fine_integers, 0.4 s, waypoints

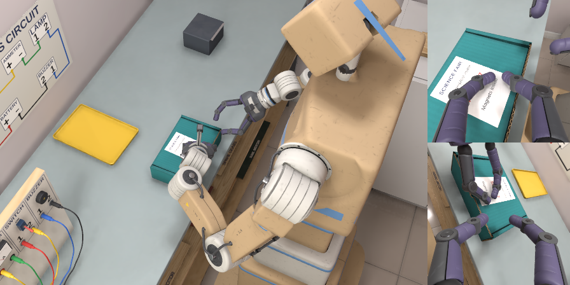R 336 -67 127, 66 50 -56, 75 -43 50, 30, tips 0 -24 146, 0 23 146. L 379 -2 77, 31 -68 -67, -92 -39 -3, 9, tips 0 13 146, 0 -13 147. Base. Camera -65 800 1383, 25 -52 -82, -90 -44 0
33576,-6701,12652,-22103,-16759,-14691,3039,0,-2366,14605,0,2333,14621,37867,-196,7706,21021,-14168,9601,867,0,1269,14577,0,-1258,14661,0,0,0

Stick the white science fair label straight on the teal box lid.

33588,-8990,13197,-22383,-14598,-13496,3045,0,-2327,14597,0,2340,14616,38740,2143,8105,21029,-14172,9558,921,0,1272,14561,0,-1292,14671,8,3,0
